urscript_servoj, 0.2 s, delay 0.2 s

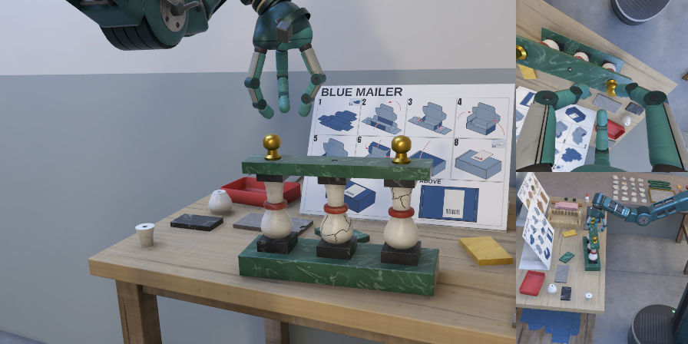R joints -6 52 62 -43 -110 -104, 625 -8 286, 0 1 -100, -6 100 1, 46, tips 0 -32 153, 27 16 152, -27 16 152. Torso joints 812. Base. Camera -180 -496 428, 80 54 -25, 55 -83 -6
servoj([-0.1125, 0.9023, 1.0898, -0.7457, -1.9213, -1.8081])
rq_move(176)
set_thumb([0.000, -0.032, 0.153])
set_index([0.027, 0.016, 0.152])
set_middle([-0.027, 0.016, 0.152])
set_torso([0.812])
set_base([0.000, 0.000, 0.0000])

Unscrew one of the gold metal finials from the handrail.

servoj([-0.1380, 0.9334, 0.9580, -0.7359, -1.9478, -1.6222])
rq_move(175)
set_thumb([0.000, -0.031, 0.153])
set_index([0.028, 0.015, 0.153])
set_middle([-0.028, 0.015, 0.153])
